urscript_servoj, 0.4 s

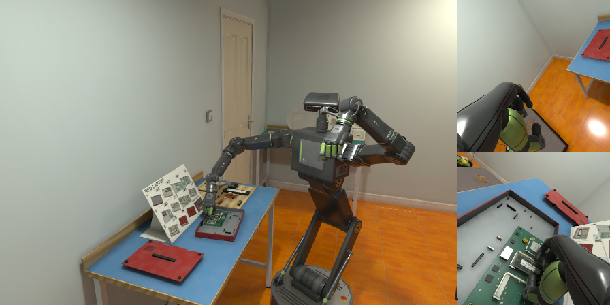R joints 73 56 -102 74 -60 29 140, 546 -306 19, -3 10 -99, 79 61 4, 14, tips 17 27 106, 17 67 108, 7 45 63, -10 42 56, -22 42 51. L joints 125 59 -81 88 86 -99 32, 482 357 504, -1 1 -100, -100 -9 1, 18, tips 17 -23 106, 17 -70 108, 6 -43 74, -10 -40 66, -22 -39 60. Torso joints 449. Base. Camera 1489 998 877, -60 -74 -29, -78 63 0
servoj([1.2705, 0.9731, -1.7814, 1.2919, -1.0439, 0.5050, 2.4433]) # right
rq_move(217) # right
set_thumb([0.017, 0.027, 0.106]) # right
set_index([0.017, 0.067, 0.108]) # right
set_middle([0.007, 0.045, 0.063]) # right
set_ring([-0.010, 0.042, 0.056]) # right
set_little([-0.022, 0.042, 0.051]) # right
servoj([2.1811, 1.0345, -1.4139, 1.5328, 1.5004, -1.7308, 0.5527]) # left
rq_move(206) # left
set_thumb([0.017, -0.023, 0.106]) # left
set_index([0.017, -0.070, 0.108]) # left
set_middle([0.006, -0.043, 0.074]) # left
set_ring([-0.010, -0.040, 0.066]) # left
set_little([-0.022, -0.039, 0.060]) # left
set_torso([0.449])
set_base([0.000, 0.000, 0.0000])

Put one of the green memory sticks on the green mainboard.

servoj([1.2653, 0.9664, -1.7790, 1.2825, -1.0402, 0.5058, 2.4392]) # right
rq_move(255) # right
set_thumb([0.017, 0.031, 0.104]) # right
set_index([0.018, 0.063, 0.105]) # right
set_middle([0.007, 0.044, 0.063]) # right
set_ring([-0.010, 0.043, 0.056]) # right
set_little([-0.021, 0.042, 0.051]) # right
rq_move(205) # left
set_thumb([0.017, -0.023, 0.107]) # left
set_little([-0.021, -0.039, 0.060]) # left
set_base([0.000, 0.000, -0.0001])
